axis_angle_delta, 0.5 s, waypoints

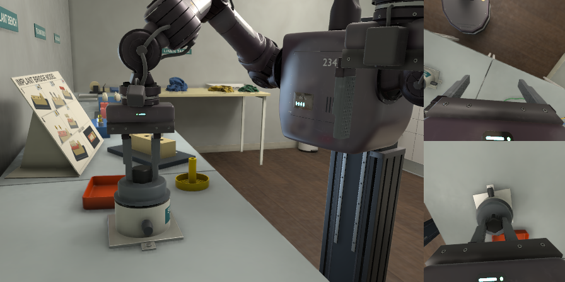R 573 -18 110, 0 0 -100, 92 -40 0, 34. L 450 352 230, 0 0 -100, 0 100 0, 110. Base. Camera 829 548 310, -57 -79 -23, -81 58 2

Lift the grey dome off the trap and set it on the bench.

right position: -0.1 0.0 0.3; rotation: 0.00 -0.01 1.00 58.2; gripper: 2.4
left position: 0.0 0.0 0.0; rotation: -0.03 -1.00 0.09 0.1
base: 0.0 0.0 0.0
